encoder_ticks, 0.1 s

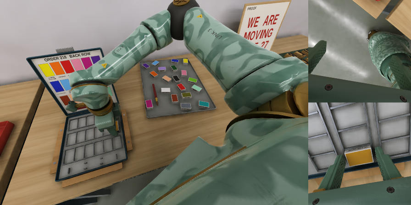R joints 110 21 -110 113 -113 85 -1, 416 -54 24, 0 0 -100, 92 -38 0, 53. L joints 29 132 -17 131 148 -81 44, 324 403 193, 0 0 -100, 0 -100 0, 110. Torso joints 249. Base. Head -39 53. Camera 162 -47 435, 47 -38 -80, -63 -78 0
3305,2284,798,3337,759,3016,2033,53,2381,3553,1851,3537,3734,1121,2552,110,249,0,0,2048,1604,2648

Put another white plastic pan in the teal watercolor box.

3311,2287,802,3340,765,3020,2029,58,2380,3553,1851,3537,3733,1122,2552,110,249,0,0,2048,1606,2648
